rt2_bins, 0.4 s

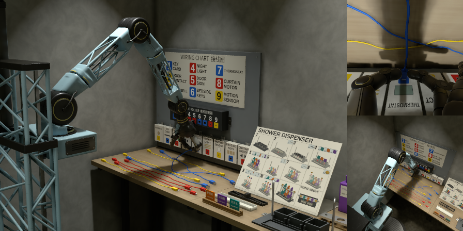R 837 -39 73, 40 2 -92, 7 100 5, 11, tips 0 -20 157, 30 126 155, 0 15 160, -30 121 160. Base. Camera -885 -1632 700, 69 70 -18, 71 -70 0

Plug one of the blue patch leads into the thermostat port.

0 132 127 128 129 125 132 255 128 128 128 128 128 128 128 128 128 128 128 128 128 128 128
